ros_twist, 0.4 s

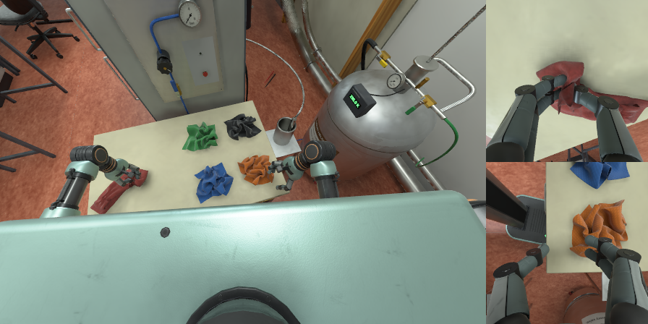R 321 -155 892, -5 42 -90, 96 25 7, 55, tips 0 -36 145, 12 35 147, -12 36 147. L 386 477 837, 1 -1 -100, -89 46 -1, 0, tips 0 6 143, 12 -8 145, -12 -8 146. Base. Head -4 66. Camera 111 -3 1560, 41 -3 -91, -7 -100 0

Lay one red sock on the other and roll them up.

right_twist: {linear: {x: 0.000, y: 0.000, z: 0.000}, angular: {x: 0.00, y: 0.00, z: 0.00}}
right_gripper: {position: 0.055}
right_thumb: {thumb_x: 0.000, thumb_y: 0.000, thumb_z: 0.000}
right_index: {index_x: 0.000, index_y: 0.000, index_z: 0.000}
right_middle: {middle_x: 0.000, middle_y: 0.000, middle_z: 0.000}
left_twist: {linear: {x: -0.013, y: -0.047, z: 0.063}, angular: {x: 0.02, y: 0.03, z: 0.21}}
left_gripper: {position: 0.000}
left_thumb: {thumb_x: 0.000, thumb_y: 0.000, thumb_z: 0.000}
left_index: {index_x: 0.000, index_y: 0.000, index_z: 0.000}
left_middle: {middle_x: 0.000, middle_y: 0.000, middle_z: 0.000}
cmd_vel: {linear: {x: 0.000, y: 0.000}, angular: {z: 0.000}}
head: {pan: 0.00, tilt: 0.00}
